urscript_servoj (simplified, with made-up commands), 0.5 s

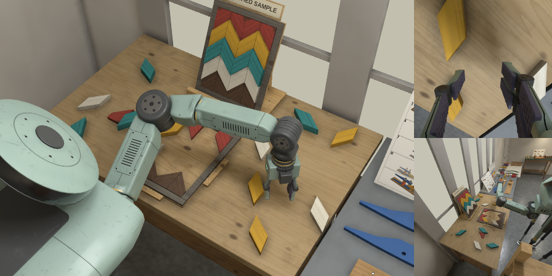R joints -19 111 84 98 68 93 -122, 643 -269 922, -1 1 -100, 66 -75 -1, 56. Torso joints 588. Base. Camera -202 -659 2177, 54 40 -74, 57 -82 -3
servoj([-0.3350, 1.9304, 1.4621, 1.7096, 1.1880, 1.6318, -2.1272])
rq_move(136)
set_torso([0.588])
set_base([0.000, 0.000, 0.0000])

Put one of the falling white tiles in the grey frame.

servoj([-0.0127, 1.9031, 1.6058, 1.3577, 1.2370, 1.6017, -2.2625])
